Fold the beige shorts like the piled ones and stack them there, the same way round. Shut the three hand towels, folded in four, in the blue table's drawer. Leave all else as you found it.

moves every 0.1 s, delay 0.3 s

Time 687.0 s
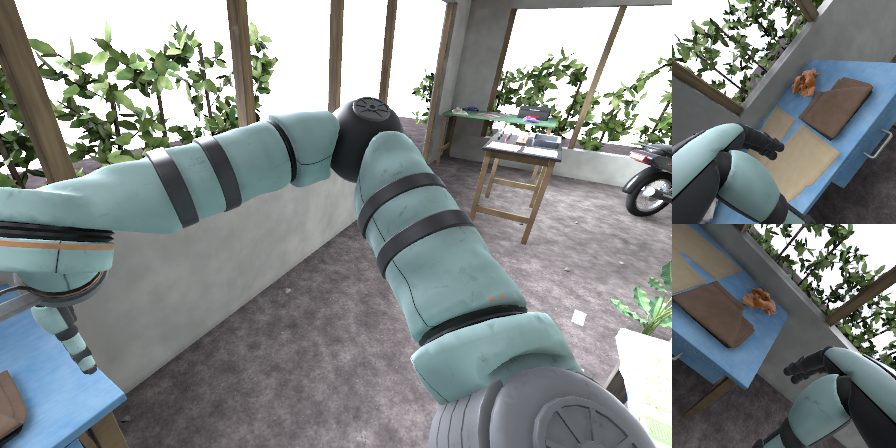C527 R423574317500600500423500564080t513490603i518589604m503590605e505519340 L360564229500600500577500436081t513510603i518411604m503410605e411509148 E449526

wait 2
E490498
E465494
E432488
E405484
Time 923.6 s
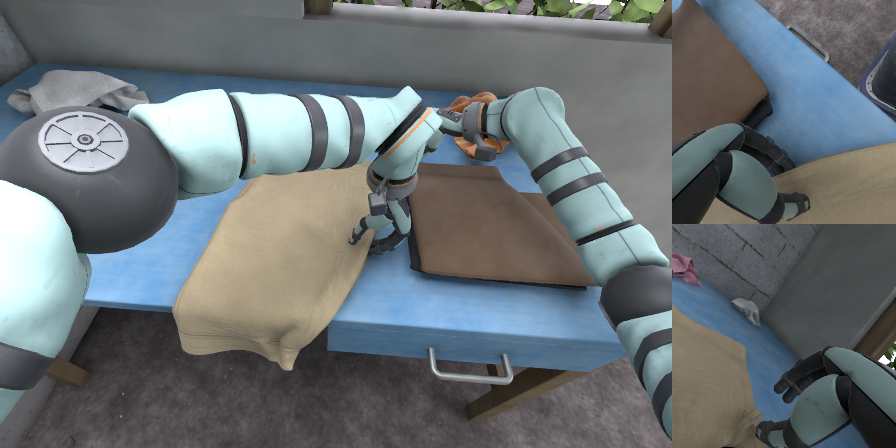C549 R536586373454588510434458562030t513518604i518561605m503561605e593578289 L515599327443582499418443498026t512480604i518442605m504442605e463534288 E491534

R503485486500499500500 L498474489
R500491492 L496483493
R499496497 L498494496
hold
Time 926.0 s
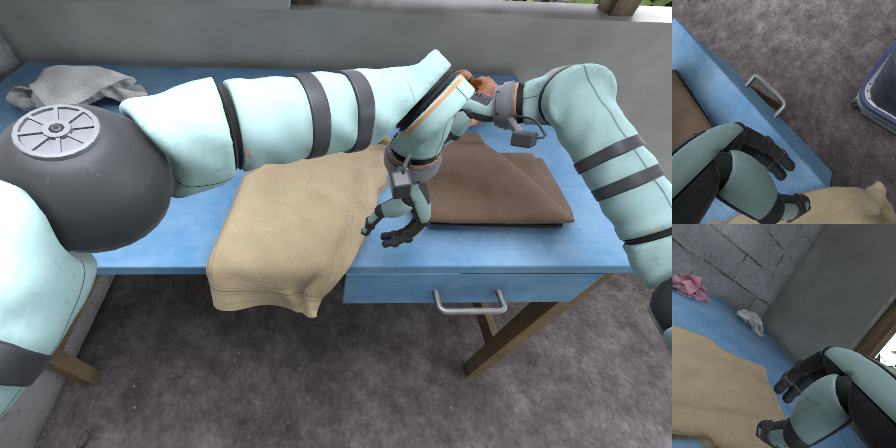C549 R539577366453588510433458561029t513518604i518561605m503561605e599574285 L517589323443582499418443498026t512480604i518441605m504442605e460534289 E491534

B470533479
B477525484
R501499500 B485516490
B494507495
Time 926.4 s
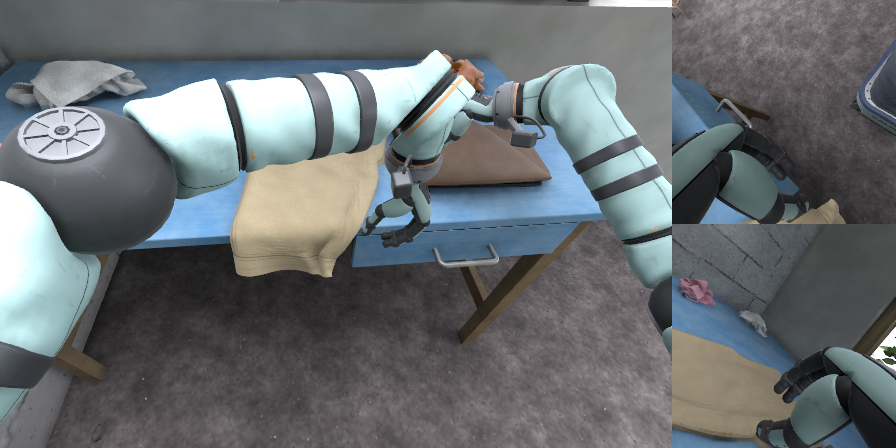C549 R539577367454588510433458561029t513518604i518561605m503561605e600575287 L518589324443582499418443498026t512480604i518441605m504442605e461534290 E491534

hold
hold
hold
hold
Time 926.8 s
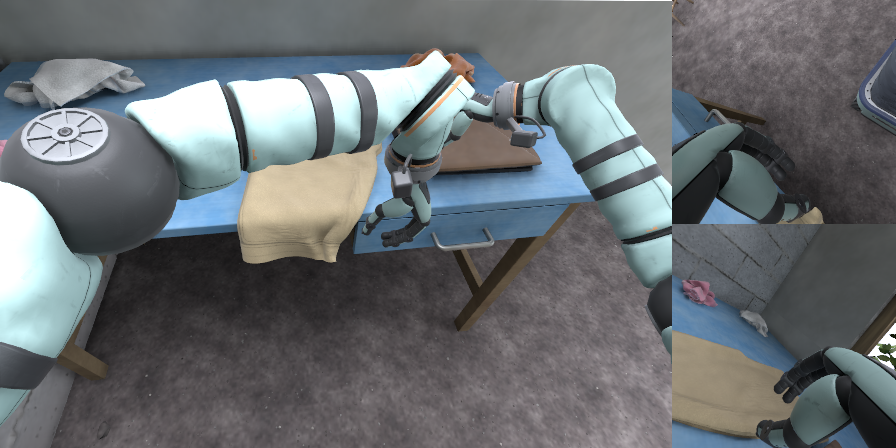C549 R539577367454588510433458562029t513518604i518561605m503561605e600575286 L517589324443582499418443498026t512480604i518441605m504442605e461534289 E491534

hold
hold
hold
hold
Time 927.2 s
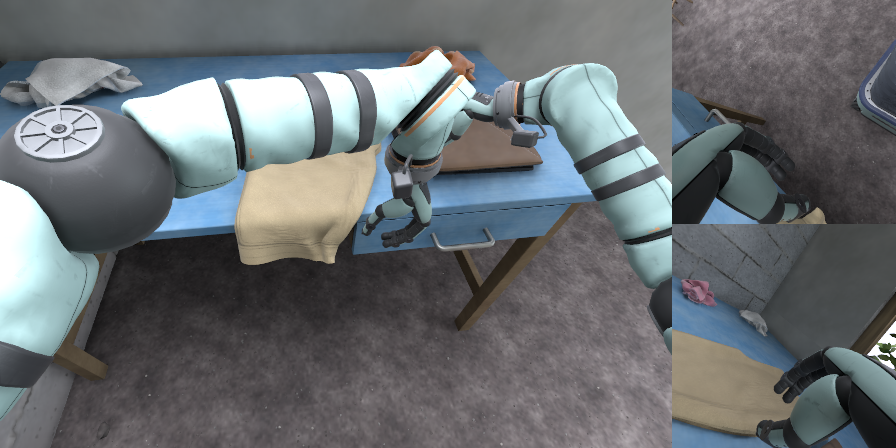C549 R539576366454588510433458561029t513518604i518561605m503561605e600574286 L517589323443582499418443498026t512480604i518441605m504442605e460534289 E491534

hold
R499498497501501500500 L495497498500500496500t500501500
R499498496t500499500i500501500m500501500 L491496497501500492500t500502500i500499500m500498500
R499498495502501500500 L487496497501500487500
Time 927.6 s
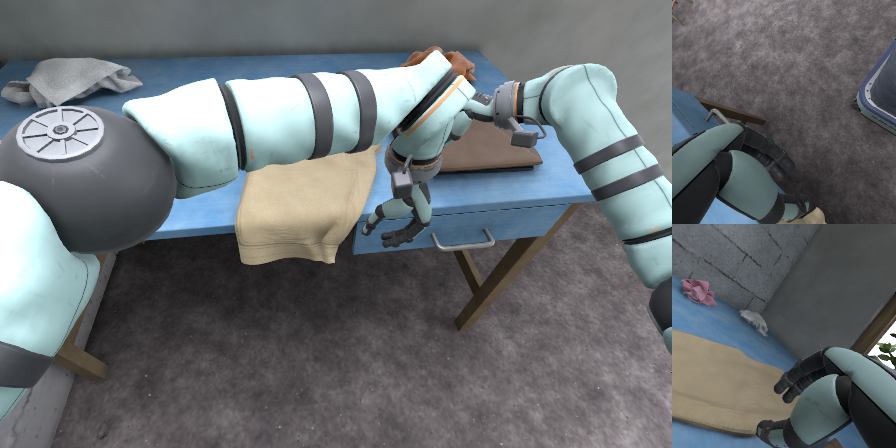C549 R539577366454588510433458562029t513518604i518561605m503561605e600574285 L517589323443582499418443498026t512480604i518441605m504442605e460534289 E491534

R499498494503502501500t500498500i500502500m500502500 L484495497500499484500t500502500i500498500m500498500
R500499493503503501500i500501500 L482495497500499483500i500498500m500498500
R500499492503503501500t500498500i500501500 L482496497500499482500t500502500i500498500m500498500
R500498491503503501500i500501500 L483497496500499482500i500498500
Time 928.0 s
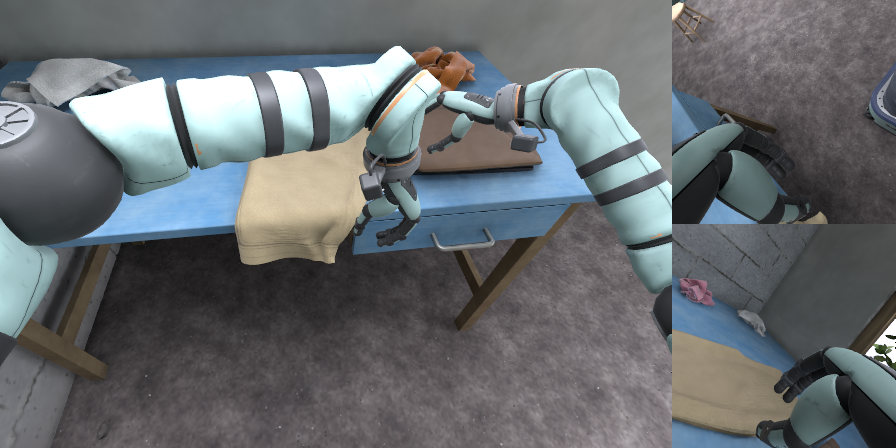C549 R539577365453587514435455562031t512518604i518562605m503562605e601576283 L513588323459591500409459497029t512481604i518440606m504440605e445536292 E491534

R500499490502502501500t500498500i500502500m500501500 L483497496500499483500t501503500i500498500m500498500
R500499490502502501500 L482497497501499483500i500498500m500498500
R500498490503503501500t500497500i500502500m500503500 L482498497501500482500i500498500
R500499489504503501500 L482499496501499482500t500503500i500498500m500498500
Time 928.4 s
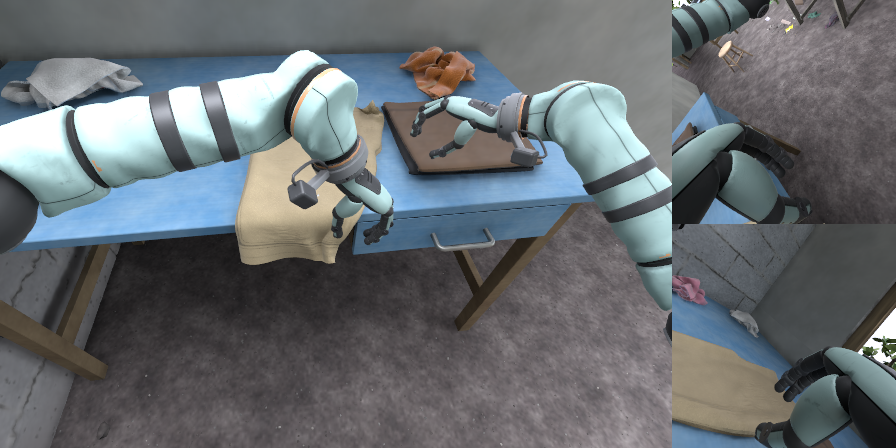C549 R539577362453586519438452563034t512516604i518563605m503563605e604578280 L507587322481598500402481496032t512483604i518438606m504438605e429543292 E491534

R499499488505503502500i500502500m500503500 L483500496501498483500i500498500m500498500
R499499487505503502500t501498500i500502500 L483500496501498483500t500503500i500497500m500497500
R499500485505503502500t501498500i500503500m500502500 L482501496501498483500i500498500
R498500484505503502500t500497500i500503500m500503500 L482501496501498482500t500503500i500497500m500497500
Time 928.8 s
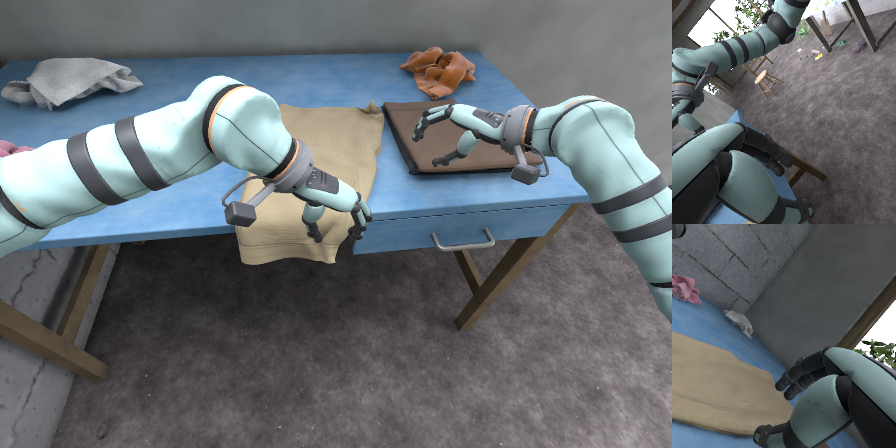C549 R540577358452584527443447562039t512513604i518565605m503565605e608581274 L500587321511599502401512494038t513486604i518436606m504435605e409557285 E491534

R497500483505503502500 L483501495501498482500
R496500483505503502500t500497500i500503500m500503500 L483502495502498483500t500504500i500496500m500497500
R496501482505503502500 L483503496502497483500t500502500i500498500m500498500
R496501482505503502500t500496500i500503500m500503500 L484503496502496483500t500504500i500496500m500496500
